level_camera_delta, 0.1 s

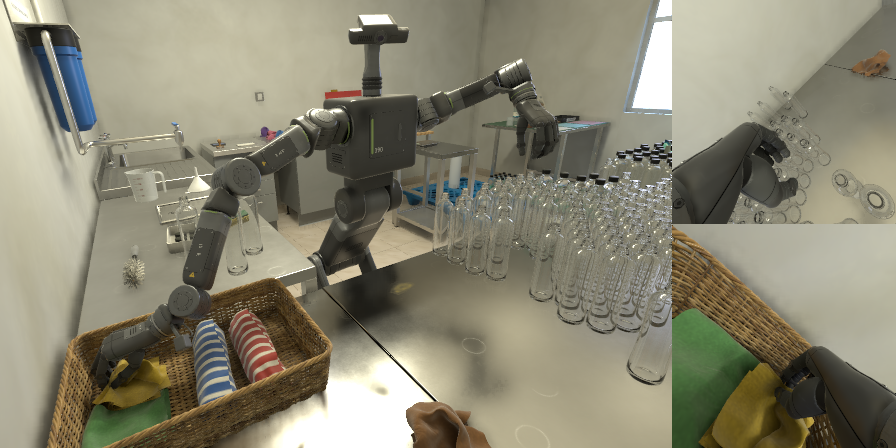R -487 568 563, -41 90 -14, -80 -42 -43, 0, tips 18 45 122, 21 60 126, 4 56 126, -12 51 122, -27 53 109. L 520 211 978, 0 100 0, -33 0 94, 31, tips 15 -24 124, 21 -70 125, 4 -70 125, -12 -71 121, -27 -72 110. Base. Camera 604, -2 38 93, 100 4 0

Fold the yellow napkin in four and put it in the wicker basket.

R501499500500500500500t501520490i499481492m500492495r500499500l500500500 L500500500500500500501t500500500i500501500r500500500l500500500 B500500500
